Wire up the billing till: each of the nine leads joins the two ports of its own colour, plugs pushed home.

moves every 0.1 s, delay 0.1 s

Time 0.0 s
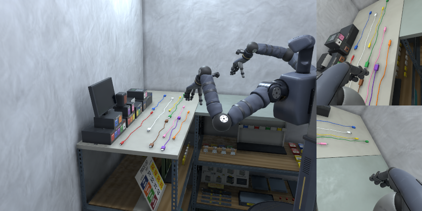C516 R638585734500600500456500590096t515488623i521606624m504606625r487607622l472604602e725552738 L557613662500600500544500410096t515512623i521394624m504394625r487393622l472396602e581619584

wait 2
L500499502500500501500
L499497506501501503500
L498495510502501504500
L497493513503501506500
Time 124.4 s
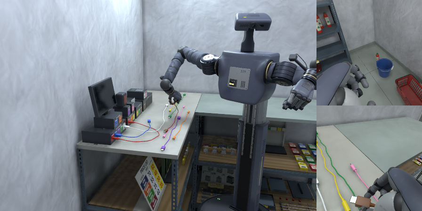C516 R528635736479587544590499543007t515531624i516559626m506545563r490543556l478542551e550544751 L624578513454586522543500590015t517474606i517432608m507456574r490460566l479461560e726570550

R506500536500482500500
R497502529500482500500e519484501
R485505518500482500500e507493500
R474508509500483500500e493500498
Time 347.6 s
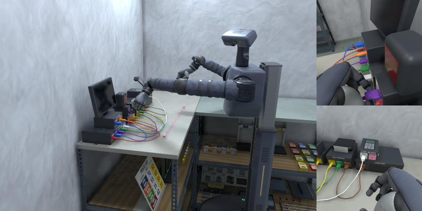C516 R541604747478586454410500543014t515526624i515567625m506544574r490540566l478539560e643598782 L459630668451587504515504599003t511464623i515437627m506455563r490457556l479458551e534583628

L494502506
L496501504
L499501501
L499501500
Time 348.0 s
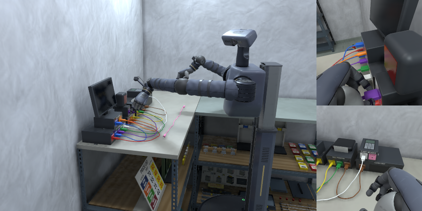C516 R541604747478586454410500543014t515526624i515567625m506544574r490540566l478539560e643598782 L459630668451587504515504599002t510463623i515436627m506455563r490457556l479458551e534583628

hold
L498500502501501500500
hold
Lt506476490i506530487
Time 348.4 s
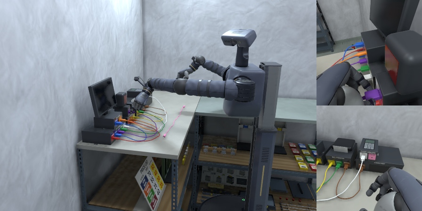C516 R541605747478586454410500543014t515526624i515567625m506544574r490540566l478539560e643598782 L459630668450587505516503599002t511463623i515436627m506455563r490457556l479458551e533582626

L499501502t502492497i502511497
L500501501t500501500i500499500
L504501499501500500500t500502500i500498500
L509501497502499500500t500503500i499497500
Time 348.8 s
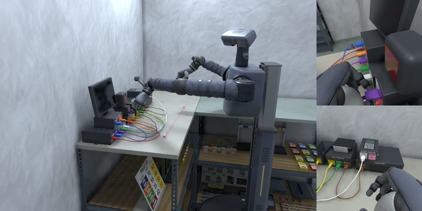C516 R541605747478586454410500543014t515526624i515567625m506544574r490540566l478539560e643598782 L459630668450587506516503599004t511464623i515435627m506455563r490457556l479458551e532582626

L513502494502498500500t500504500i500497499
L514501493502498500500t502507501i500497499m500501505r500502504l500500503
L508500496t503506501i500499499m500501504r500501504l500501503
L502500499500499500500t503504501i500501499m500501508r500502507l501502506
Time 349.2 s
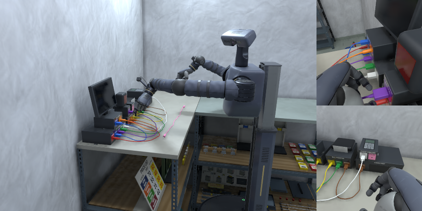C516 R541605747479586454410500543014t515526624i515567625m506544574r490540566l478539560e643598782 L465631666450586507514500599012t512470624i515431626m506456565r490458558l478459553e530582619

Lt502502500l500502504
Li500502500r500500504l500500503
Lt501501500m500499503r500500502l500500502
Rt500496501i499505501 Lm500500502r500500502
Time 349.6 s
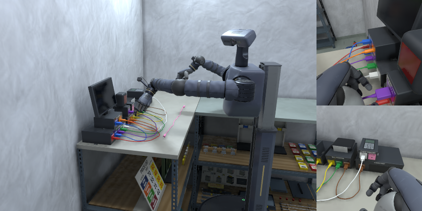C516 R540605747479586454410500543014t515526624i515567625m506544574r490540566l478539560e643598782 L465631666450586506513500599013t514473624i515432626m506457571r490459563l478461557e530582619

Rt500485502i499518502 Lm500500502
Rt500472501i499530500 Lm500500502r500501502l500500501
Rt500467498i500531497
Rt501475497i501521496
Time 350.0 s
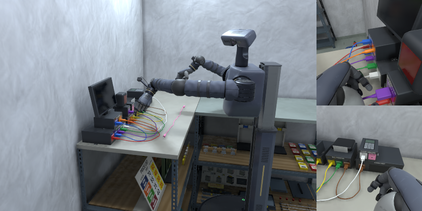C516 R540605747479586454410500543037t515513626i514585627m506544575r490540566l478539560e643598782 L465631666450586507513500599014t515473624i515432626m506457573r490460565l479460559e530582619

hold
hold
Rt500499500
hold
hold
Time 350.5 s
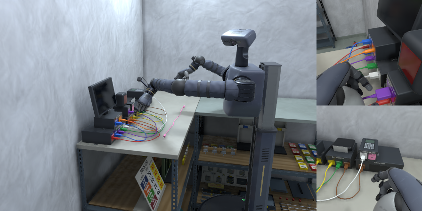C516 R540605747479586454410500543072t515488623i515605624m506544575r490540566l478539560e643598782 L465631666450586507513500599014t515473624i515433626m506457574r490460566l478460559e530582619

hold
hold
R496502504500508500500t500503501i500496501 L505490498500501500500t500501500i500500499
R492504509500516500500t500512501i500484501 L511481495500503500500i500499499
R491504510500519500500t500513501i500482497 L518480489500509500500i500499500
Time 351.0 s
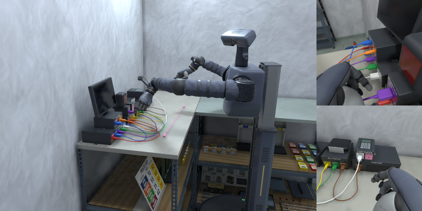C516 R538606750473586457415500553065t515492624i515600625m506544575r490540566l478539560e642597783 L467627665450586508515500599014t515474624i515433625m506457574r490460566l478460559e529579616

R491504510500519499500t500512500i500485493 L525485483500515500500e491480454
R490504509501519500500t500508496i501487483 L527488479500518499500e494478449
R490505509501519500500t500510490i501489486 L527490477500519499500
R490505510500519500500t500512483i501490491 L524492475500519499500
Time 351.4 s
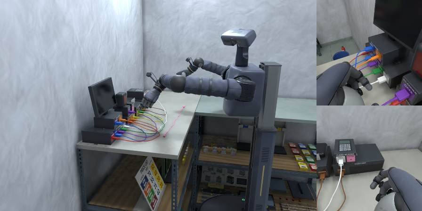C516 R534608754462586467434500575039t516507621i516578610m506544575r490540566l478539560e638592785 L479621658453586520540500592015t515474624i515432626m506457574r490460566l478460559e526571594

R490504510500519500500t500509486i501490498 L520493473499519500500
R491504509500519500500t501511491i501495500 L517494470499519500500
R491505509500519500500t501510497i501495500 L515494467500519499500
R492505508501519499500t501509499i500499500 L514494466500519499500
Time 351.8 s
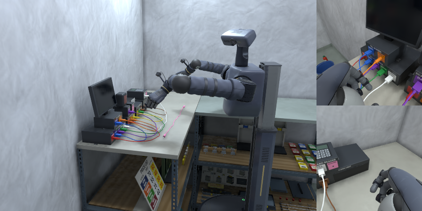C516 R530610759455586477455501590023t516519607i517570608m506544575r490540566l478539560e633587786 L486618647460586531562501578015t515474624i515432626m506457574r490460566l478460559e528568577

R494504506501519499500t499500499i500495498m500500499l501500499 L514494467500519499500
R496504505500518500500t500497500i500498500l501500500 L514494467500518500500e527506443
R498504505500518500500t500501500 L514495467500518500500e532509445
R500505503500519500500m500500501 L514494466500519500500
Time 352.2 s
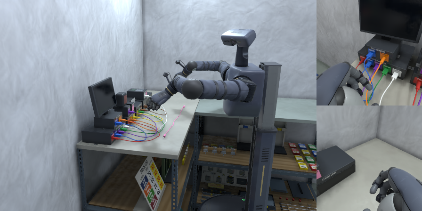C516 R527612762451587491482500598019t516522606i517567607m506544574r490540566l479539559e622579788 L493616632470586541582501557015t515474624i515432626m506457574r490460566l478460559e538568551

R502505502500519500500t501505500e476482498 L515494465500519500500
R503504501500519500500t500503499i500496499m501500500 L517493460500518500500
R505503500500519500500t501507497i501492496m501500497r500500497l500500498 L519492454500516500500
R507505498500519499500t500501500i500501500m501500500r499500500l499500500 L521491451500511500500
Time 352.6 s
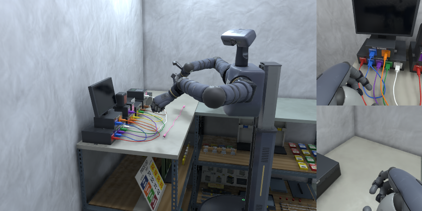C516 R528614764450586505512501599013t517527606i517565607m506544574r490540566l479539560e612572787 L500613616483586548595501532015t515474624i515432626m506457574r490460566l478460559e558571528

R509505498500519499500t500499501m500500501r500500501 L523492451500506499500
R510505497500518500500i499505502l500500501 L523492451
R511505496500518500500 L522492451
R513505495500519500500e480489493 L523492450
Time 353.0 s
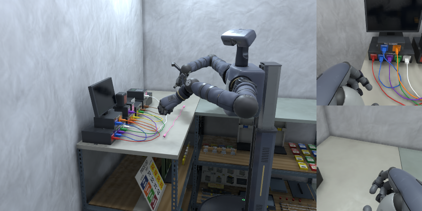C516 R533616763455587521542500591013t517527606i517567608m507544574r490540566l478539559e599566784 L512609591487586549597501525015t515474624i515432626m506457574r490460566l478460559e594579512

R513505494500519500500e481481491 L523493450
R513505494500519499500e482479490 L522493450
R512506495500519499500e483482490 L521493454e547520504
R510507496500519500500e484488491 L513495472
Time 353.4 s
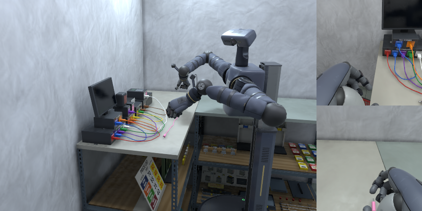C516 R539619761463587533567500574013t517527607i517567608m507544574r490540566l479539559e591559780 L522605569487586549597501525015t515474624i515432626m506457574r490460566l478460559e619587511

R509508496500518500500e485493492
R507510497499518499500e486495492
R506511497499519499500
R506511497500519500500 L500500500
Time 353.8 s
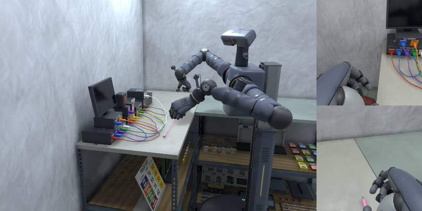C516 R543623759474587542585500552013t517527607i517567608m507544574r490540566l479539559e585556776 L523605567487586549597500525015t515474624i515432626m506457574r490460566l478460559e620588512

R505511497500518500500
R504512498500518500500
R502513499500519500500
R501515499500519500500
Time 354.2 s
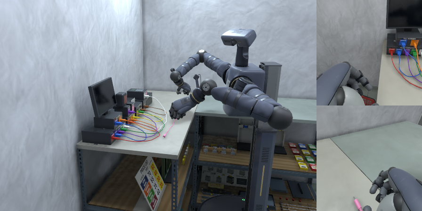C516 R545627759486587548596500529013t517527607i517567608m507544574r490540566l479539559e581558775 L523605567487586549597500525015t515474624i515432626m506457574r490460566l478460559e620588512

R500516499500518500500
R499516500499518500500
R499516500499518500500
R499516500500518500500
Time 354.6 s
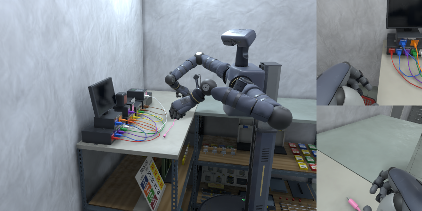C516 R546635758502587550600499497013t517527607i517567608m507544574r490540566l479539559e576563773 L523605567487586549597500525015t515474624i515432626m506457574r490460566l478460559e620588512

R498516501500518500500
R498516501500519500500e493507497
R499515500500517500500
R499509500500510501500
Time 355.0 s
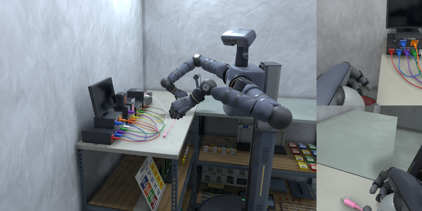C516 R545642759515587548596499472013t517527607i517567608m507544574r490540566l479539559e574566773 L523605567487586549597500525015t515474624i515432626m506457574r490460566l478460559e620588512

hold
hold
hold
R505510510500500500500
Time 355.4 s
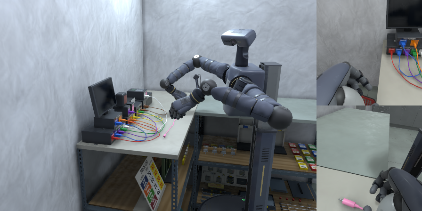C516 R545643759517587547594500467013t517527607i517567608m507544574r490540566l479539559e573567772 L523605567487586549597500525015t515474624i515432626m506457574r490460566l478460559e620588512

R509520521
R510524523500501500500
R508524519
R505520512
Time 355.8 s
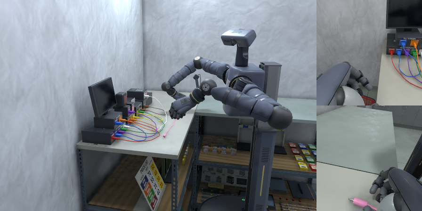C516 R549652767517587547594500466013t517527607i517567608m507544574r490540566l479539559e576571775 L523605568487586549597500525015t515474624i515432626m506457574r490460566l478460559e620588512

R502514505
R500508501
hold
hold
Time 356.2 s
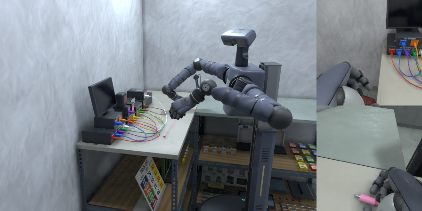C516 R550657769517587547594500466013t518527606i517567608m507544574r490540566l479539559e576574775 L523605567487586549597500525015t515474624i515432626m506457574r490460566l478460559e620588512

Rt500504500i501496500
Rt500505500i501495500
hold
Ri500495500
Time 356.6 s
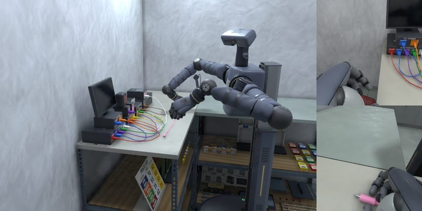C516 R549657769517587547594500466008t518530606i518563608m507544574r490540566l479539559e576574775 L523605567487586549597500525015t515474624i515432626m506457574r490460566l478460559e620588512

Ri500495500
Rt499501500
Rt500502500i501495500
Rt500504500i501495500
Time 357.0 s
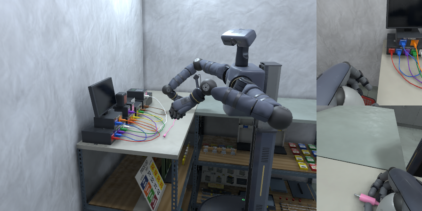C516 R550657769517587547594500466004t518532606i518559608m507544574r490540566l479539559e576574775 L523605567487586549597500525015t515474624i515432626m506457574r490460566l478460559e620588512

Rt500501499i500499499
Rt500504498i500497498m500500497r500500497l500500498
Rt500507496i501494496l501500497
Rt500504498i501496498m500500497r500500497
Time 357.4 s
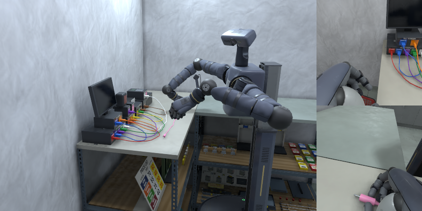C516 R550657769517587547594500466002t518533606i518557607m507544573r490540565l479539558e576574775 L523605567487586549597500525015t515474624i515432626m506457574r490460566l478460559e620588512

R500499500t500503499i501497499m500500497r500500497l501501497
R500493500500499500500m500500497r500500497
R500485500500497501500m500500497r500500497l500500498
R498476499500491502500m500500497r500500497l500500498
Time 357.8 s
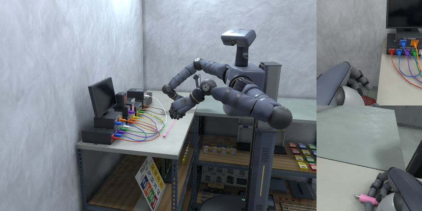C516 R549655769516587547594500467002t518534606i519557608m507544569r490540561l479540555e576573775 L523605567487586549597500525015t515474624i515432626m506457574r490460566l478460559e620588512

R497468498501485503500
R496465498501482503500m500500497r499501498l500501499e511481503
R495466498500482503500e512482503
R496467499500482503500e514485504
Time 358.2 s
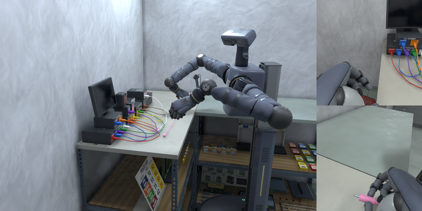C516 R547639768499587549600506493002t518534606i519557608m507544565r490541558l479540553e583565778 L523605567487586549597500525015t515474624i515432626m506457574r490460566l478460559e620588512

R496467499500482503500
R493470498499482503500
R490474497499482503500
R485479497500482503500
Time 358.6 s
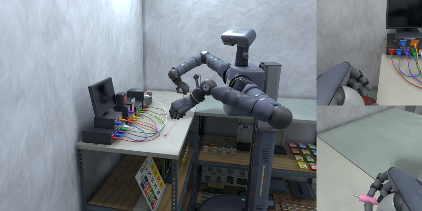C516 R544627767483587546598510517002t518534606i519557608m507544565r490541558l478540553e587561779 L523605567487586549597500525015t515474624i515432626m506457574r490460566l478460559e620588512

R482484496499482503500
R477489494499482503500
R473493494499482503500
R471497493498482503500e493493495
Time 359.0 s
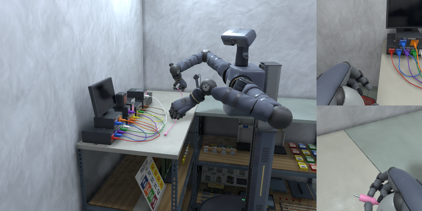C516 R534621765467586538589515544002t518534606i519557608m507544565r490541558l478540553e588558779 L523605567487586549597500525015t515474624i515432626m506457574r490460566l478460559e621588512

R469499493498482503500e493494495
R468500493498481503500t501503499i500496498r500501499e493496495
R469501493497481503500l500501499
R468500493497482503500t501504498i500495498m500501499
